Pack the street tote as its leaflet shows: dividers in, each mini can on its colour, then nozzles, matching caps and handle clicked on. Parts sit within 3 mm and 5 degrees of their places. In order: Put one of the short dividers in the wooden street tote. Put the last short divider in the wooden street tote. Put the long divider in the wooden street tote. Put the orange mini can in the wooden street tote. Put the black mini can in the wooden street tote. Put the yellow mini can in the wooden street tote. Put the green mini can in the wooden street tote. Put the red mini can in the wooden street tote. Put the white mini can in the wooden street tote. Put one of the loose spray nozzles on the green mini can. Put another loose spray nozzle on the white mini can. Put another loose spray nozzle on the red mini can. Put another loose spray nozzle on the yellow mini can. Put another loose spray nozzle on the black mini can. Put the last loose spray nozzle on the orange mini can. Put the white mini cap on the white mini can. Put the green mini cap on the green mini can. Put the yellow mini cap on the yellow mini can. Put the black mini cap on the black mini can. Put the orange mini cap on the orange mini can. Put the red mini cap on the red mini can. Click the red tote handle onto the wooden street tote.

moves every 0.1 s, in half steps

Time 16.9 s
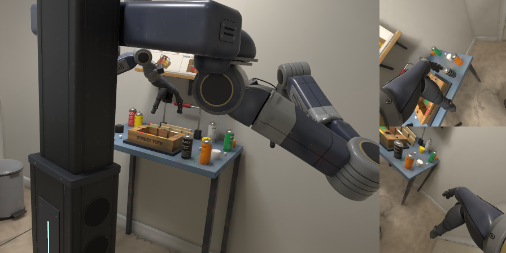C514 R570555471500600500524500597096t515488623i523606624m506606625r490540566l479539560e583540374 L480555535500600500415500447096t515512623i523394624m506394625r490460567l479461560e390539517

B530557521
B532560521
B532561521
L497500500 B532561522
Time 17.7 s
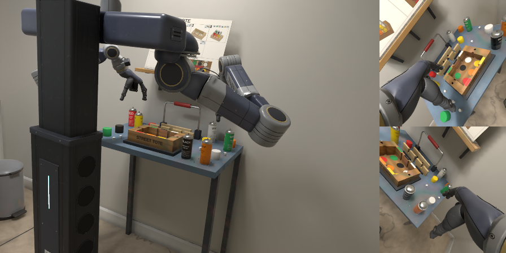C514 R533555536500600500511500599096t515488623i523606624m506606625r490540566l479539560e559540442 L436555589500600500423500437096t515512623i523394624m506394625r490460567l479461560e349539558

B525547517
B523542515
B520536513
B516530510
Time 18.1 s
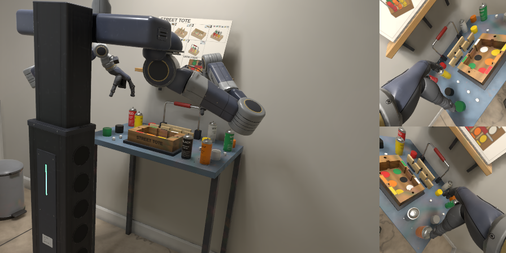C514 R518555557501600500507500600096t515488623i523606624m506606625r490540566l479539560e548540466 L419556606500600500426500433096t515512623i523394624m506394625r490460567l479461560e333539572

B512523508
B508515506
B504508503
hold
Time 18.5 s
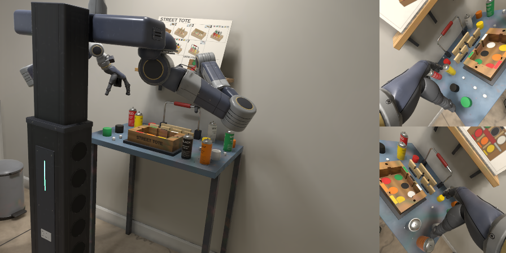C514 R513555564501600500506500600096t515488623i523606624m506606625r490540566l479539560e544540474 L414555611500600500427500432096t515512623i523394624m506394625r490460567l479461560e327539577

hold
hold
hold
hold
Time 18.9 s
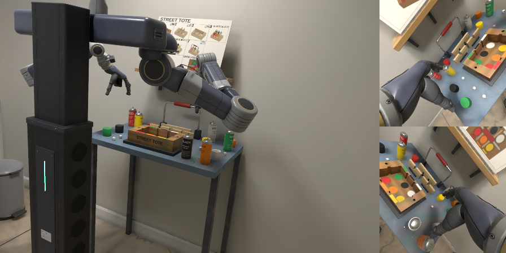C514 R514555563500600500506500600096t515488623i523606624m506606625r490540566l479539560e544540475 L415555610500600500427500432096t515512623i523394624m506394625r490460567l479461560e327539577

hold
hold
hold
R501512513500506500500t500504501i500493501m500496500 L520510503500496500500t500496501i500507501m500504500
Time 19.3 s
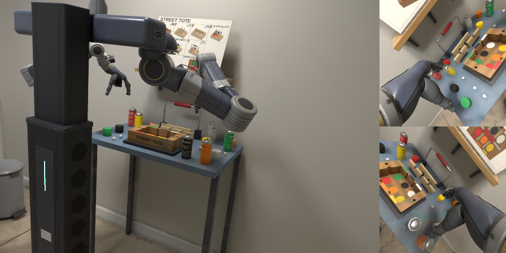C514 R514555564500600500506500600096t515488623i523605624m506606625r490540566l479539560e544540475 L415556611500600500427500432096t515512623i523395624m506394625r490460567l479461560e327539577

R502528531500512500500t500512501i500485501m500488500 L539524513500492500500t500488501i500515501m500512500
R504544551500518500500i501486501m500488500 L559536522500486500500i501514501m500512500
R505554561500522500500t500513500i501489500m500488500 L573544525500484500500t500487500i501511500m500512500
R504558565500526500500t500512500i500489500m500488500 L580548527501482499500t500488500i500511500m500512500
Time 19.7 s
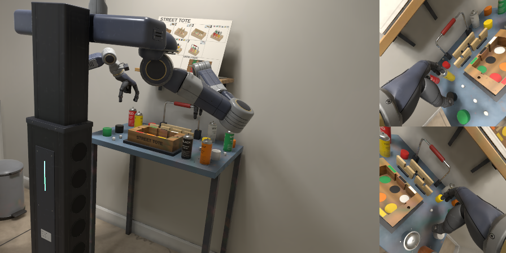C514 R515566576500600499521501598072t515503624i524588626m506592625r490540566l479539560e543543483 L429564616499600499434499425072t515497624i524412626m506408625r490460567l479461560e337541586

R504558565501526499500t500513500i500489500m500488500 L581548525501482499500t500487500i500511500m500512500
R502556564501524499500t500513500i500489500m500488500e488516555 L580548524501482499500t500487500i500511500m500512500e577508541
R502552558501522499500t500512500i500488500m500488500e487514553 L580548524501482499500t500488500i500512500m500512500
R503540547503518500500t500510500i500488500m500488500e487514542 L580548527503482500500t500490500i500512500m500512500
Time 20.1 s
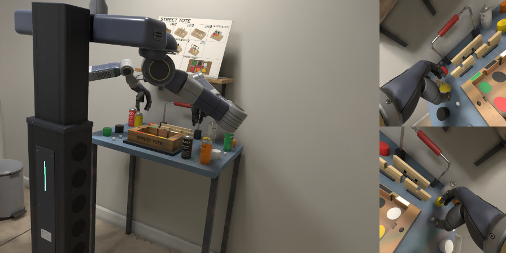C514 R516578590500600500538500593042t515518624i524573626m506576625r490540566l479539560e541547496 L447576622500600499445499416042t515482624i524427626m506424625r490460567l479461560e354543594

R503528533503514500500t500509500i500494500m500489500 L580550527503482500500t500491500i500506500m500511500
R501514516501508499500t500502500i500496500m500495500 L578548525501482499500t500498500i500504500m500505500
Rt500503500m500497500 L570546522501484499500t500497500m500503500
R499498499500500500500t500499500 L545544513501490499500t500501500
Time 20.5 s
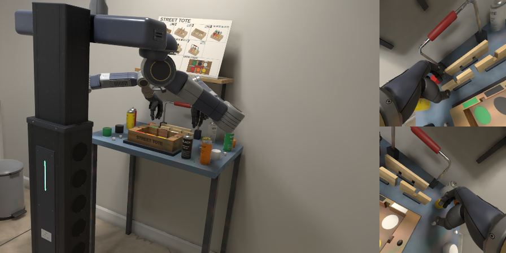C514 R516581593500600500542500591030t515523624i524567626m506568625r490540566l479539560e539549500 L463587627499600500456500410030t515477624i524432626m506432625r490460567l479461560e372546598

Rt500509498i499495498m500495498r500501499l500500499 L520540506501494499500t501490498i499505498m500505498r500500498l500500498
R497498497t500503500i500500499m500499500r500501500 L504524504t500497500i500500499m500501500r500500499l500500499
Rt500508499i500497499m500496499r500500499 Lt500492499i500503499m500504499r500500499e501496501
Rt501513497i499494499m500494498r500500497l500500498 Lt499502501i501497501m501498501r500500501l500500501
